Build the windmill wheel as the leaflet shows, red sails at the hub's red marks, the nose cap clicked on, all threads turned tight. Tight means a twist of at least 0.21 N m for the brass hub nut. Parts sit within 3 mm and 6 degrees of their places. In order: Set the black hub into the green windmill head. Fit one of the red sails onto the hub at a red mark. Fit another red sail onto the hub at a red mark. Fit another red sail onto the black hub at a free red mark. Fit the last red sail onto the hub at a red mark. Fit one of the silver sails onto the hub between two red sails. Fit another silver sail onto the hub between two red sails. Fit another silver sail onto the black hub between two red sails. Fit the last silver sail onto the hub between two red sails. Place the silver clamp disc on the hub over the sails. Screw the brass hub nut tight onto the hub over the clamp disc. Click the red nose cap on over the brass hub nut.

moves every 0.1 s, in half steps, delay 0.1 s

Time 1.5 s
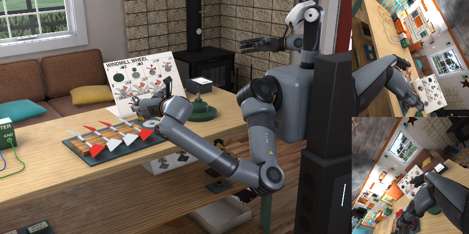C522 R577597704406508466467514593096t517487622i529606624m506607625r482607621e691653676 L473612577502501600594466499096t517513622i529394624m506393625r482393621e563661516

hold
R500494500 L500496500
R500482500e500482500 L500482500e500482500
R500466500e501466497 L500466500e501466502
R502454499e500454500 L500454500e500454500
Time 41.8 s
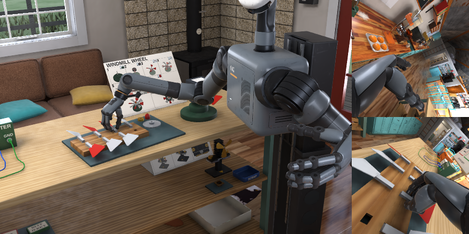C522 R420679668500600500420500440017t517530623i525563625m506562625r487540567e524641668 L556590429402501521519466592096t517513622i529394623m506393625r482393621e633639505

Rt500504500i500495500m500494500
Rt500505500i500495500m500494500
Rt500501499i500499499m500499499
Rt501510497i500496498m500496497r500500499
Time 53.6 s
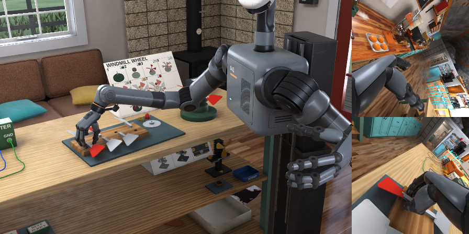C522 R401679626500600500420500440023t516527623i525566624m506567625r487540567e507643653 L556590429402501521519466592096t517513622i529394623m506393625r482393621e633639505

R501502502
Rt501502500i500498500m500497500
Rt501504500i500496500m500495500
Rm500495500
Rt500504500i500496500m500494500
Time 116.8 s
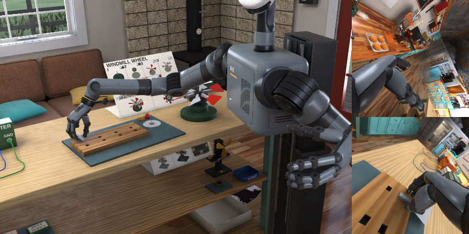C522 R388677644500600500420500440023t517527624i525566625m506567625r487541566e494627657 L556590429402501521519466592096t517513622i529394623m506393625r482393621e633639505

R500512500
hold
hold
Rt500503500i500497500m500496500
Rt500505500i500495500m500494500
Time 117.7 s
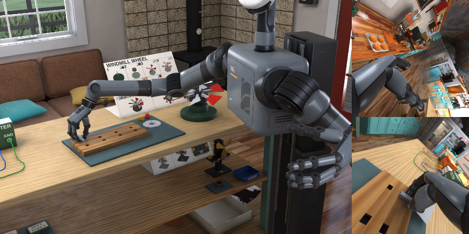C522 R388679644500600500420500440013t516531624i525561625m506561625r487541566e494627656 L556590429402501521519466592096t517513622i529394624m506393625r482393621e633639505

Rt500503499i500498499m500498499
Rt501511496i500495498m500496497r500500499
Rt502520493i499491496m500492495r500500497
Rt503526490i499488495m500489494
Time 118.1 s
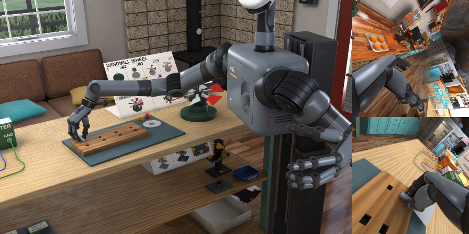C522 R388679644500600500420500440009t516533624i524558625m506558625r487541566e494627656 L556590429402501521519466592096t517513622i529394624m506393625r482393621e633639505

R500500500t503524491r500500497
R500490500r500500497
R500476500
R501462502r500500497
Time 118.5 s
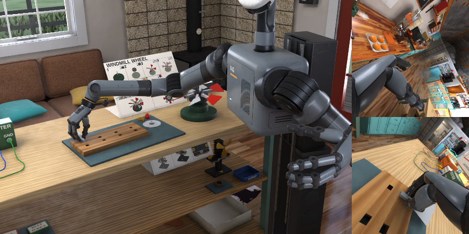C522 R388678644500600500420500440006t516535624i524557624m506557624r487541562e494627657 L556590429402501521519466592096t517513622i529394624m506393625r482393621e633639505

R506454506501502502500
R523450524502504508500m500489495r500501497
R539452545502508515500
R550460557503514521500
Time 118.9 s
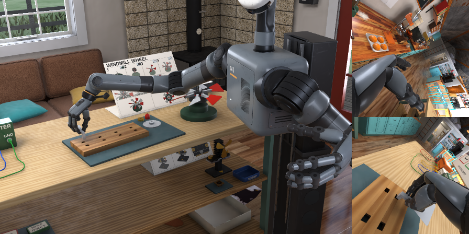C522 R390669646497600501419498441006t516535624i524558624m506557624r487541559e498627662 L556590428402501521519466592096t517513622i529394624m506393625r482393621e633639505

R553472558504518528500i499488496r500501498
R552480556505522529500
R550484552504524528500
R549486555502526524500
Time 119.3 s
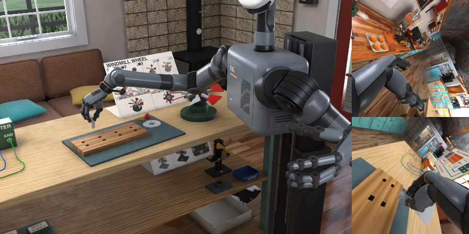C522 R400662658478597506414484452006t516535624i524558625m506557624r486542557e518631674 L556590429402501521519467592096t517513622i529394624m506393625r482393621e633639505

R551488559501530522500
R556486567499532514500
R560484574496536509500
R561482576496538505500
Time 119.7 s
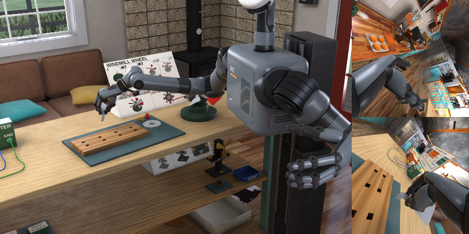C522 R411659671465593513409470470006t516535624i524557625m506557624r486542556e537637677 L556590429402501521519466592096t517513622i529394624m506393625r482393621e633639505

R562484575494538501500
R562484575494536501500
R565484576494536501500
R565482576495538503500
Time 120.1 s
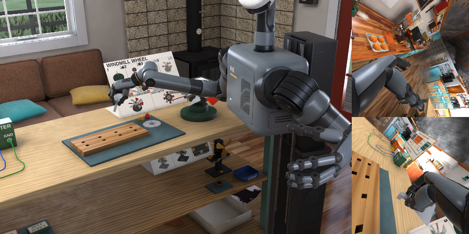C522 R425655688466593518406466497006t516535624i524557625m506557624r486542556e550641675 L556590429402501521519466592096t517513622i529394624m506393625r482393621e633639505

R566484573495538503500
R568484572494538501500
R568482572494538501500
R568484569495538503500
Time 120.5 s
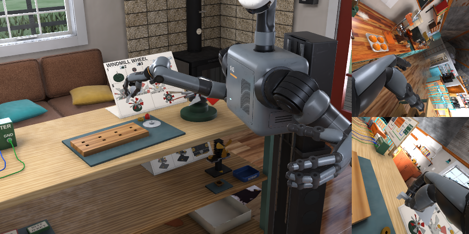C522 R439651704470593522410465525006t516535624i524557625m506557624r486542556e559644671 L556590429402501521519466592096t517513622i529394624m506393625r482393621e633639505

R572484567497538502500
R574484567497538502500
R574482564496538505500
R575484561496538505500
